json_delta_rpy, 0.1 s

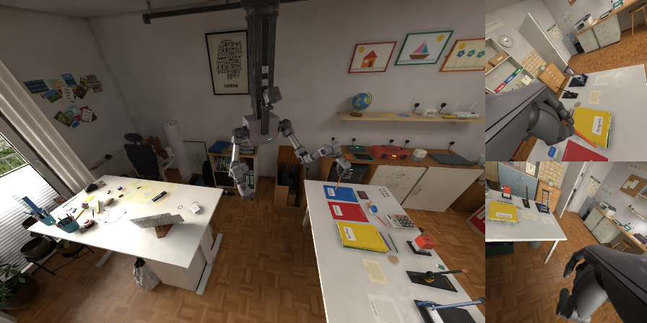R 520 -289 329, -8 10 -99, 96 27 -5, 8, tips 16 30 109, 22 63 110, 5 43 74, -11 40 66, -27 37 59. L 612 400 418, 7 3 -100, -94 -34 -7, 0, tips 15 -38 124, 21 -52 126, 5 -52 125, -12 -41 59, -28 -39 53. Base. Camera 1316 -513 1220, -80 20 -57, 27 96 -6

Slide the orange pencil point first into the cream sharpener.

{"base": {"forward": 7.6, "left": 29.3, "turn_left": 1.0}}
